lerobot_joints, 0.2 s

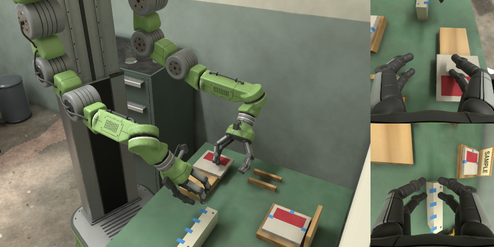R joints -7 2 52 44 52 -88 5, 634 -27 890, 34 46 -82, 81 30 50, 23, tips 18 -20 147, 18 20 146, -18 20 146, -18 -20 147. L joints 18 -6 62 30 77 -103 32, 565 167 863, 24 -66 -71, -94 -35 1, 76, tips 18 46 147, 18 -46 147, -18 -47 147, -18 47 147. Torso joints 742. Base. Camera 1236 -529 1633, -67 51 -53, 62 79 -2
{"right_j1.pos": -6.6, "right_j2.pos": 2.4, "right_j3.pos": 51.6, "right_j4.pos": 44.0, "right_j5.pos": 51.7, "right_j6.pos": -88.3, "right_j7.pos": 5.2, "right_grip.pos": 18, "right_thumb_x.pos": 18.4, "right_thumb_y.pos": -19.6, "right_thumb_z.pos": 146.7, "right_index_x.pos": 18.4, "right_index_y.pos": 19.7, "right_index_z.pos": 146.4, "right_middle_x.pos": -18.4, "right_middle_y.pos": 19.6, "right_middle_z.pos": 146.5, "right_ring_x.pos": -18.4, "right_ring_y.pos": -19.6, "right_ring_z.pos": 146.7, "left_j1.pos": 17.9, "left_j2.pos": -6.1, "left_j3.pos": 62.5, "left_j4.pos": 29.7, "left_j5.pos": 77.5, "left_j6.pos": -103.3, "left_j7.pos": 31.8, "left_grip.pos": 60, "left_thumb_x.pos": 18.4, "left_thumb_y.pos": 46.1, "left_thumb_z.pos": 146.7, "left_index_x.pos": 18.4, "left_index_y.pos": -45.7, "left_index_z.pos": 146.6, "left_middle_x.pos": -18.4, "left_middle_y.pos": -46.6, "left_middle_z.pos": 146.7, "left_ring_x.pos": -18.4, "left_ring_y.pos": 46.5, "left_ring_z.pos": 146.7, "t1.pos": 741.7, "forward.pos": 0.0, "left.pos": 0.0, "turn_left.pos": 0.0}

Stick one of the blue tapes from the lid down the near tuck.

{"right_j1.pos": -7.1, "right_j2.pos": 5.2, "right_j3.pos": 47.9, "right_j4.pos": 41.9, "right_j5.pos": 49.9, "right_j6.pos": -84.6, "right_j7.pos": 3.2, "right_grip.pos": 19, "right_thumb_x.pos": 18.4, "right_thumb_y.pos": -19.8, "right_thumb_z.pos": 146.8, "right_index_x.pos": 18.4, "right_index_y.pos": 20.0, "right_index_z.pos": 146.5, "right_middle_x.pos": -18.4, "right_middle_y.pos": 19.8, "right_middle_z.pos": 146.4, "right_ring_x.pos": -18.4, "right_ring_y.pos": -20.1, "right_ring_z.pos": 146.7, "left_j1.pos": 17.9, "left_j2.pos": -6.4, "left_j3.pos": 62.0, "left_j4.pos": 30.1, "left_j5.pos": 77.1, "left_j6.pos": -102.5, "left_j7.pos": 30.8, "left_grip.pos": 61, "left_thumb_x.pos": 18.4, "left_thumb_y.pos": 46.6, "left_thumb_z.pos": 146.7, "left_index_x.pos": 18.4, "left_index_y.pos": -46.7, "left_index_z.pos": 146.9, "left_middle_x.pos": -18.4, "left_middle_y.pos": -46.7, "left_middle_z.pos": 146.7, "left_ring_x.pos": -18.4, "left_ring_y.pos": 42.8, "left_ring_z.pos": 147.4, "t1.pos": 741.5, "forward.pos": 0.0, "left.pos": 0.0, "turn_left.pos": 0.0}
